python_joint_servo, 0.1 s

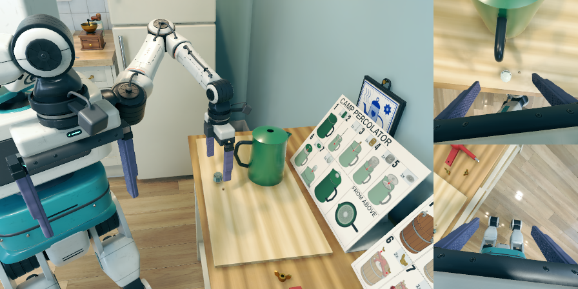R joints 134 5 -96 78 -46 97 -107, 372 29 352, 0 0 -100, 0 -100 0, 128. L joints 64 137 -79 139 97 -71 76, 143 476 87, 0 0 -100, 96 -27 0, 128. Torso joints 298. Camera 784 -46 725, -65 52 -56, 62 78 1
right.servo_j([2.346, 0.095, -1.678, 1.368, -0.809, 1.700, -1.860])
right.gripper.move(0.128)
left.servo_j([1.121, 2.398, -1.385, 2.417, 1.700, -1.247, 1.327])
left.gripper.move(0.128)
torso.move(0.298)

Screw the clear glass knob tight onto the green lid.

right.servo_j([2.345, 0.094, -1.678, 1.367, -0.809, 1.700, -1.860])
left.servo_j([1.112, 2.380, -1.433, 2.416, 1.658, -1.207, 1.341])
left.gripper.move(0.088)
